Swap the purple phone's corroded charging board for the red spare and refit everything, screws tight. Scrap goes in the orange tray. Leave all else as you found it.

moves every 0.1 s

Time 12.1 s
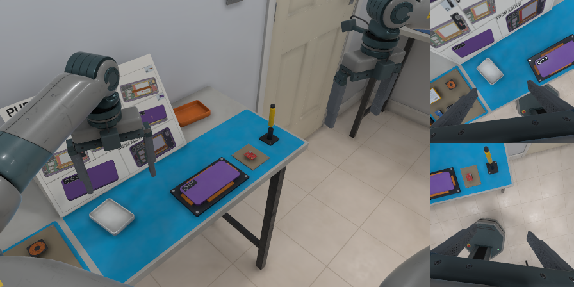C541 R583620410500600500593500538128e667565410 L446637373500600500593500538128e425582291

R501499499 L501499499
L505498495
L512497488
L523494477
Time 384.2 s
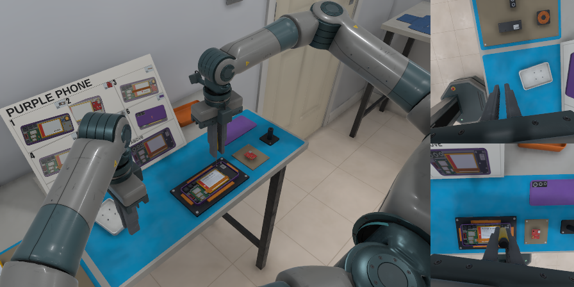C541 R500656417501600500589500546014e572581462 L452654354500600500431500572013e450602271

R501499500500572501500
R501499500500572501500
R501499499499572500500e500483492
R501499500500572500500
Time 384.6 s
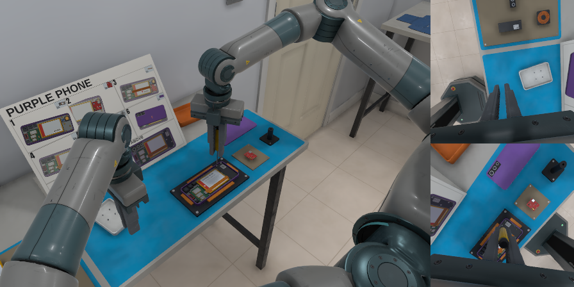C541 R500656417500600500592500462014e572575460 L452654354500600500431500572013e450602271

R500499501500572500500
R501499501500573500500
R501499501500573501500e499481488
R501499501500572501500
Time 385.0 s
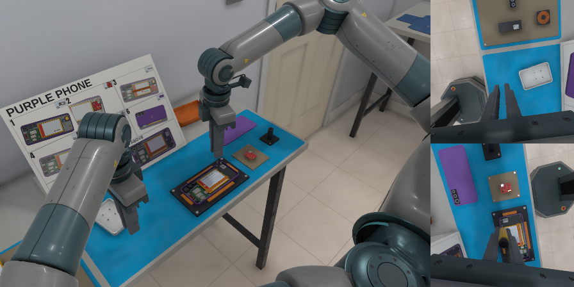C541 R499656418500600500529500404014e573568456 L452654354500600500431500572013e450602271

R501499500500572500500
R501499501500572500500e498479484
R502499501500573500500
R502499501500572500500
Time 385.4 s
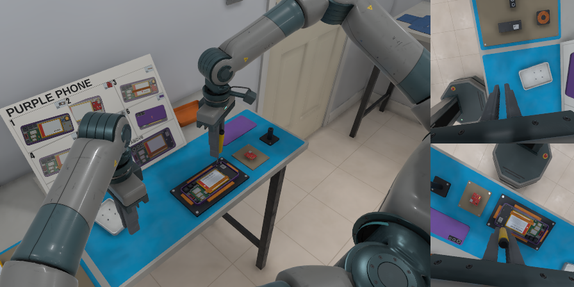C541 R499656418500600500445500417014e573560451 L452654354500600500431500572013e450602271

R502499500500572500500
R502499500500572500500
R502499500501572500500e496476472
R502499501501573500500
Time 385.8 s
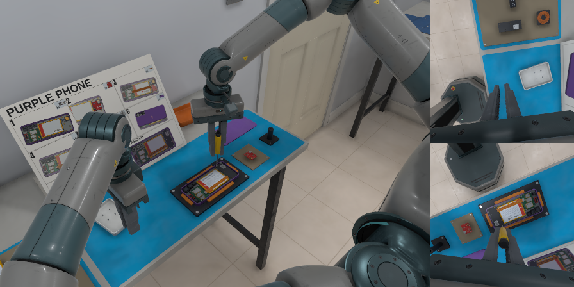C541 R500657418500600500401500489014e572552444 L452654354500600500431500572013e450602271

R502499500500573500500
R502499500500568500500
R502502500500548500500
R502506500500520500500
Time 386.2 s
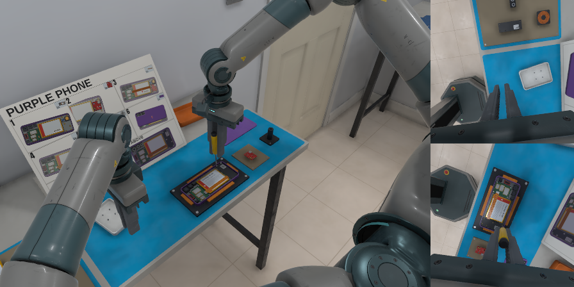C541 R500657418500600500418500558014e571544433 L452654354500600500431500572013e450602271

R502506500500483500500
R501503500500453500500
R501502501500434500500
R501502501499427500500
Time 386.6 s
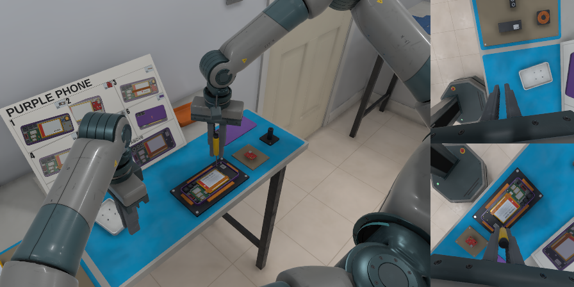C541 R500658418500600501400500508014e571548438 L452654354500600500431500572013e450602271

R501502500499425500500
R501502500499425500500e499529526
R501502499500425500500
R501502499500426500500
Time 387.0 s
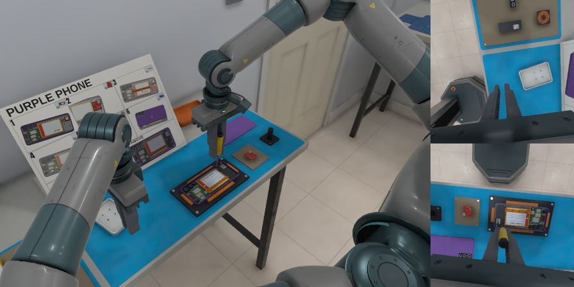C541 R499658418500600501432500427014e572557448 L452654354500600500431500572013e450602271

R501502499500426500500
R501502500499426500500
R502502500499425499500e498529518
R502502500499426500500
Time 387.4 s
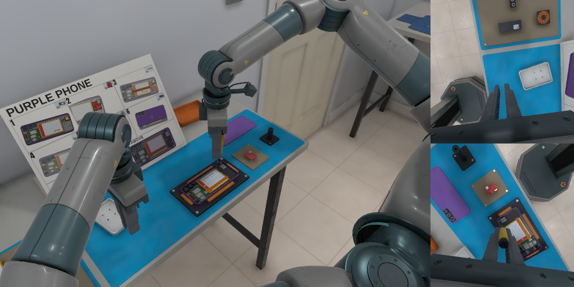C541 R499658418500600500514500401014e572566455 L452654354500600500431500572013e450602271

R502502499500426500500
R502502499500426500500e498523511
R502502500500425500500
R502502500499426499500
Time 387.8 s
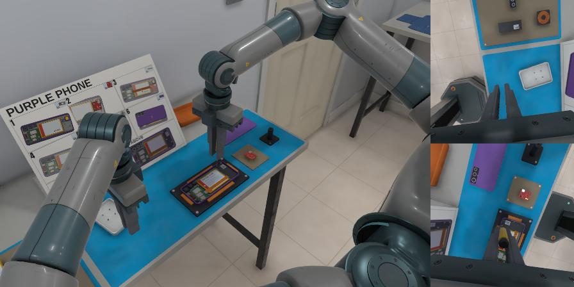C541 R499658417500600500586501449014e572573459 L452654354500600500431500572013e450602271

R502502500500427499500
R502502500500428500500e497521507
R502502500500429500500
R502502501499429500500
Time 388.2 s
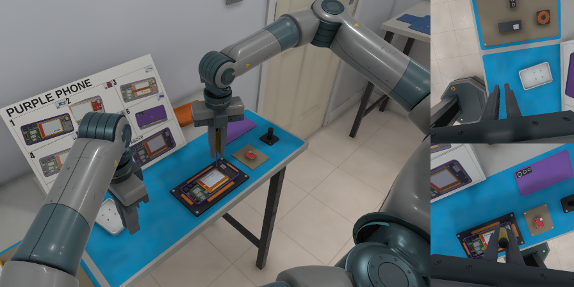C541 R500658417500600501594500533014e572579461 L452654354500600500431500572013e450602271

R502502501499429500500e498518505
R502502501499430500500
R501502500500430500500
R501502500500430500500
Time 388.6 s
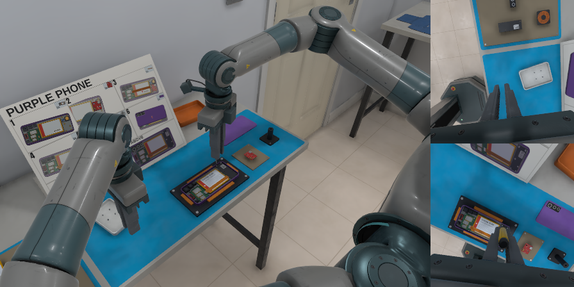C541 R500658418500600500537500593014e572585463 L452654354500600500431500572013e450602271

R501502500500444500500
R501502500500467501500
hold
hold
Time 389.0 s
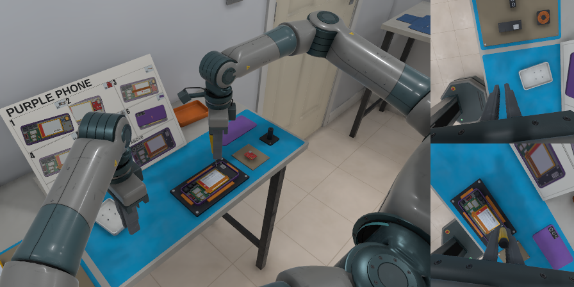C541 R500658418500600501499499600014e571588464 L452654354500600500431500572013e450602271

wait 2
R501500500499501500500
R501499500499503500500e499498499
R501498500499505500500
R501498500500506500500
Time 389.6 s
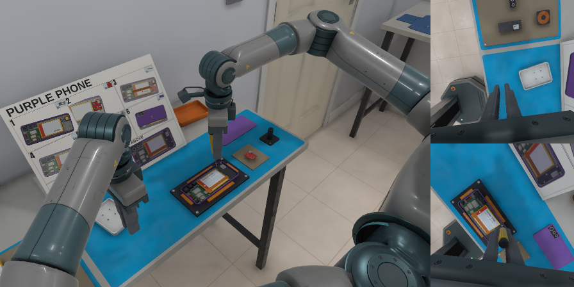C541 R500658418500600500501500600014e572587464 L452654354500600500431500572013e450602271

R501498499500506500500
R501497500500506500500
R501494500
R501492500
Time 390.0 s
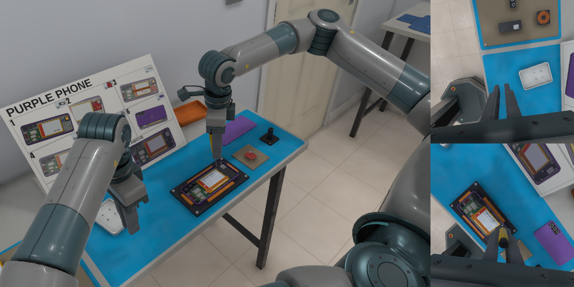C541 R500657418500600500508500600014e572586464 L452654354500600500431500572013e450602271

R502493500500501501500
hold
hold
R501499500
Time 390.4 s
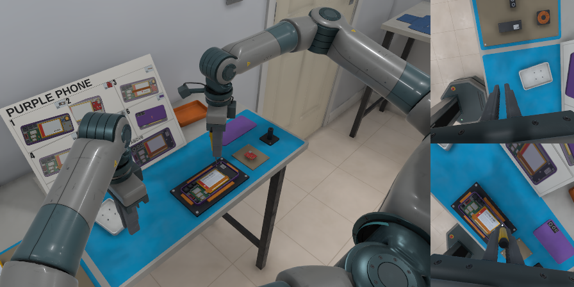C541 R500656418500600500509500600014e572586464 L452654354500600500431500572013e450602271

hold
R501499500500504500500
R501500500500524500500
R501500499500548500500
R501500499500565500500e499488495
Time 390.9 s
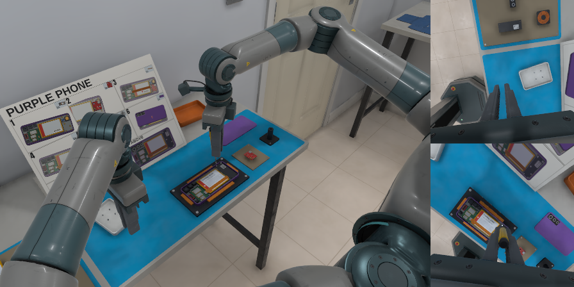C541 R500656418500600500533500594014e572585463 L452654354500600500431500572013e450602271

R501499499500571500500
R501499500500572500500
R501499500500572500500e500486494
R500499500500572500500
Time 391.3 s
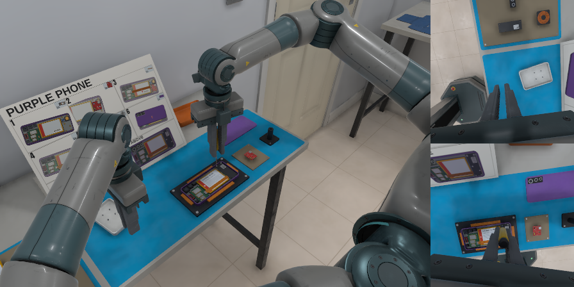C541 R500656417500600500593500536014e572579461 L452654354500600500431500572013e450602271

R501499500500572500500e500483492
R501499500500572501500
R501499500500572501500
R501499500500572501500e500481490
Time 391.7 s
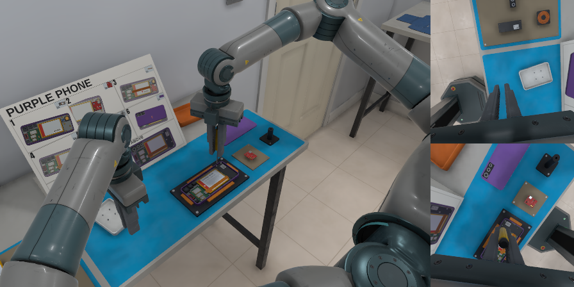C541 R499656418500600500588500452014e572573459 L452654354500600500431500572013e450602271

R501499500500572500500
R500498501500573500500
R501499501500573500500
R501499501500573501500e500479486
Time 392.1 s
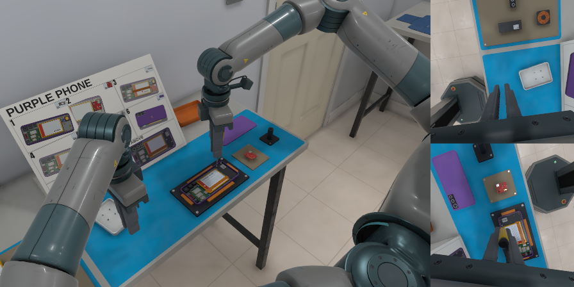C541 R499656418501600500518500402014e572566455 L452654354500600500431500572013e450602271

R502499501500572501500
R502499501500572500500
R502499500500572500500
R501499501500572500500e496477476
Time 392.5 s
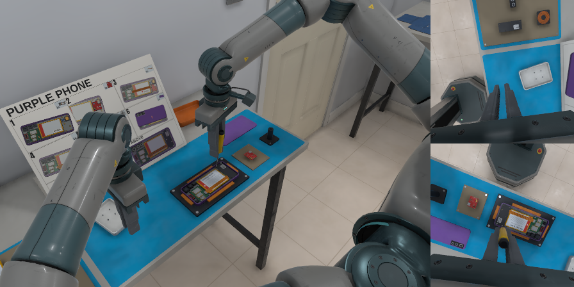C541 R499656418500600499436500423014e573558449 L452654354500600500431500572013e450602271

R502499500501572500500
R502499500500572500500
R502499500500572500500
R502499501500572500500
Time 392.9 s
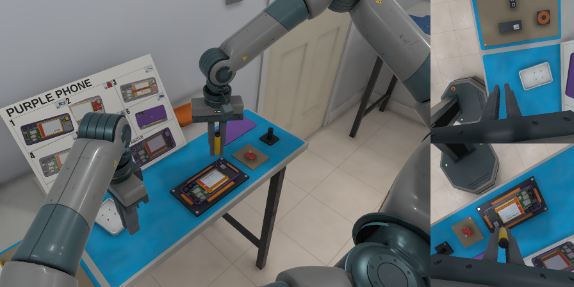C541 R499657418500600500400500500014e572549440 L452654354500600500431500572013e450602271

R502499500500569500500
R502502500500548500500
R502506500500521500500
R502506500500483500500e497515516
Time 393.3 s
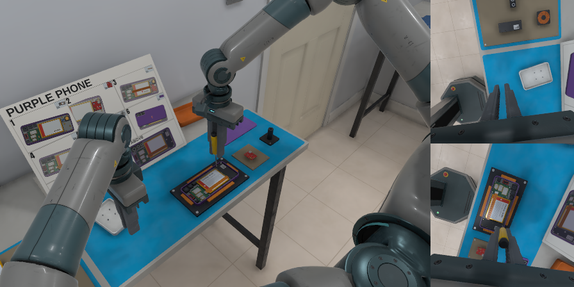C541 R500657418500600500419500558014e571544432 L452654354500600500431500572013e450602271

R501503501500453500500e500526533
R501502501500434500500
R501502501500427500500
R501502500499425500500
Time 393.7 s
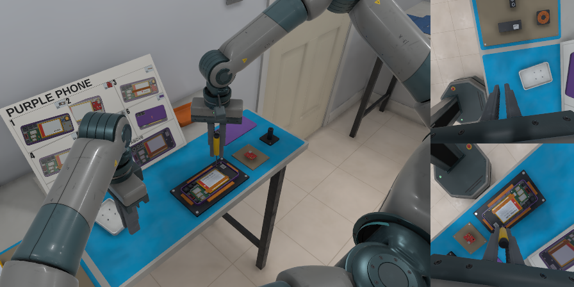C541 R499658418500600500400500497014e572552443 L452654354500600500431500572013e450602271

R501502499500425500500
R501502499499425500500
R501502499499426500500
R501502499499426500500e498529519
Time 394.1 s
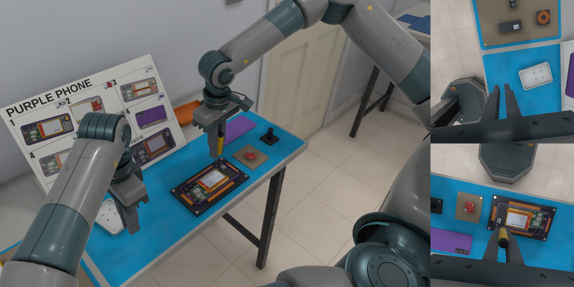C541 R499658418500600501440501420014e572561451 L452654354500600500431500572013e450602271

R501502499499426500500
R501502499499425500500
R501502499499425500500e497526513
R502501499500425500500
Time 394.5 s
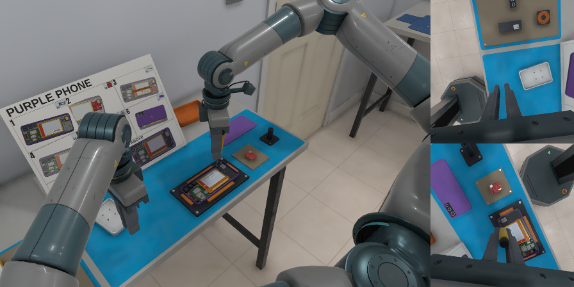C541 R499658418500600500524500403015e572569456 L452654354500600500431500572013e450602271

R502501499499425500500
R503501499499426500500
R502501499499427500500e498523510
R502501500499427500500
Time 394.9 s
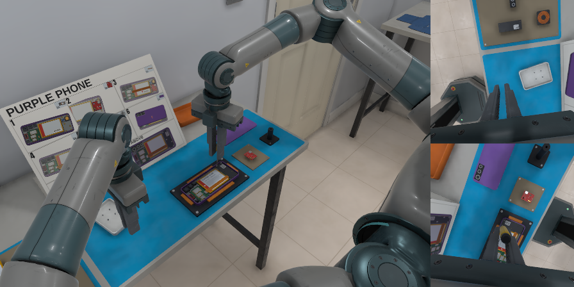C541 R499658417500600500590500457014e572576460 L452654354500600500431500572013e450602271

R502501502500428500500
R501502502500429500500e499518506
R502500501500432500500
R502498500500452500500
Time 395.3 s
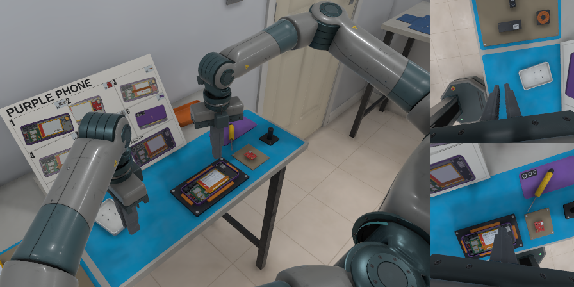C541 R500659418500600500591500541000e572582462 L452654354500600500431500572013e450602271

R502498499500475500500
hold
R501500500
hold
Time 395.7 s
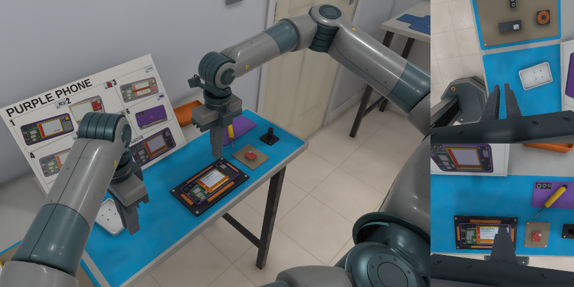C541 R500658417500600500580500560000e572584463 L452654354500600500431500572013e450602271

R502499500500500500530
R504499507497503499500
R506499516492507497500
R510501531485513495500
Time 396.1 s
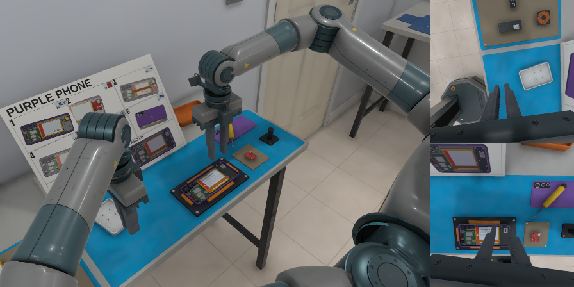C541 R500659419501600497582501557030e573585464 L452654354500600500431500572013e450602271

R515502545479518493500
R518504554475521491500
R518503558473523490500
R518504559472524490500
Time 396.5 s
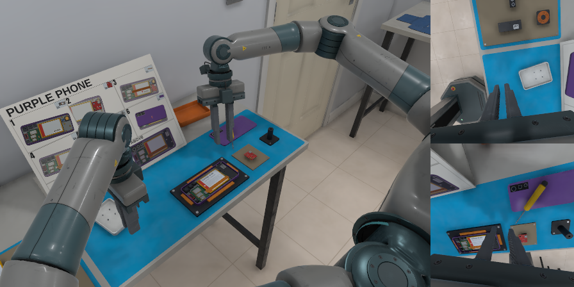C541 R506660437507595468593505535030e585596475 L452654354500600500431500572013e450602271

R518503558473524490500
R517503551476520491500
R513502541481516493500
R509502526488510496500
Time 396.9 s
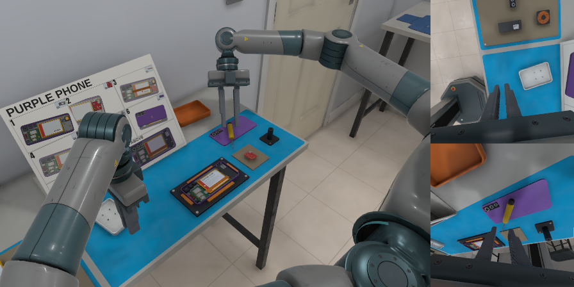C541 R511661455504580440600502509030e592608480 L452654354500600500431500572013e450602271

hold
hold
hold
R501507500501500500497e495500498
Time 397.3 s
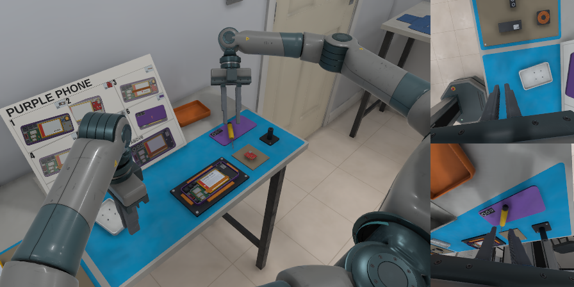C541 R512661458503576436600500505030e593610481 L452654354500600500431500572013e450602271

R500515500
R500520499500499500500
R500520499
R501517499500499500500
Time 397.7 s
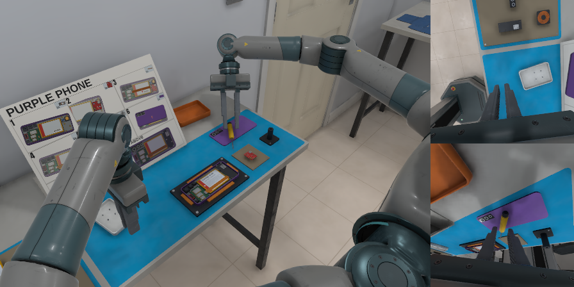C541 R512667458503577436600500506027e592612480 L452654354500600500431500572013e450602271

R501513499
hold
hold
R502500500
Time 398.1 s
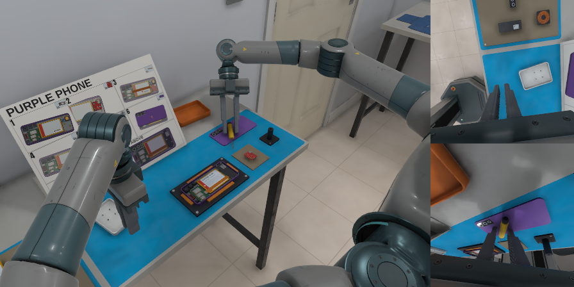C541 R511671458504577436600500506027e592614480 L452654354500600500431500572013e450602271

hold
hold
R501499500500500500473
hold
hold
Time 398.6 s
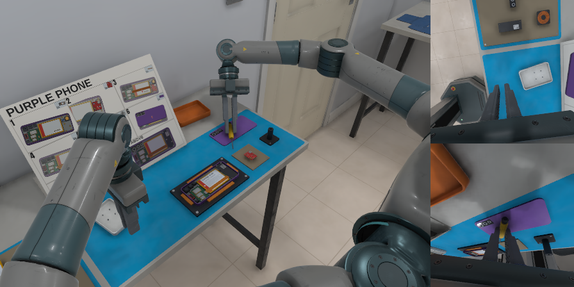C541 R511671458504577436600500506013e592614480 L452654354500600500431500572013e450602271

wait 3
R502489499
R502478499
R502469500
R501469500
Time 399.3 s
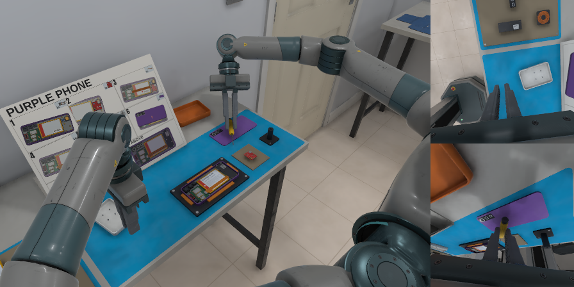C541 R512665458504577436600500506013e592611480 L452654354500600500431500572013e450602271

R501478500
hold
hold
hold
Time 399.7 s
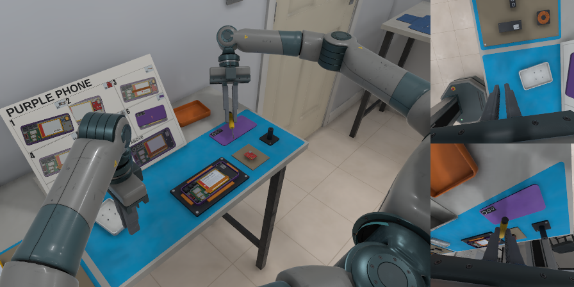C541 R511660458504577436600500506013e592608480 L452654354500600500431500572013e450602271

R506495501505501500500
R510490502512503500500
R517482504520505499500
R521477505526506499500
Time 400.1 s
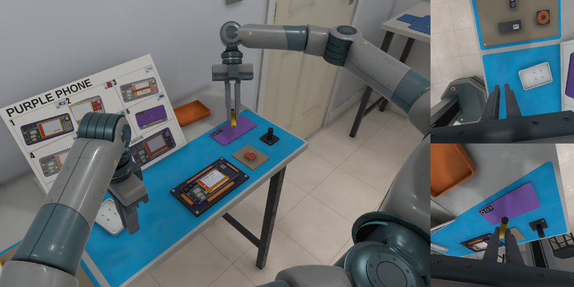C541 R514657459503584445600499503013e597603482 L452654354500600500431500572013e450602271

R523474504529507499500e526450503
R523475503530507499500
R523476501531508499500
R523477499531508498500
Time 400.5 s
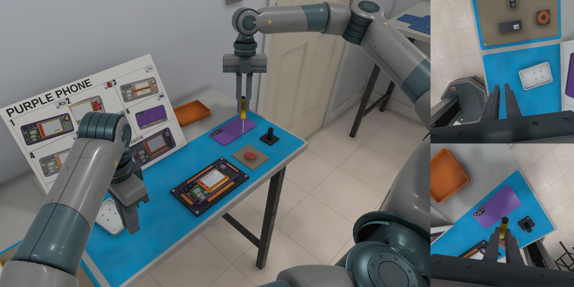C541 R522649460501598479600498493013e606585482 L452654354500600500431500572013e450602271

R523478497531507498500
R523480495530507498500
R523483495530508497500
R523486494530509495500e481461474
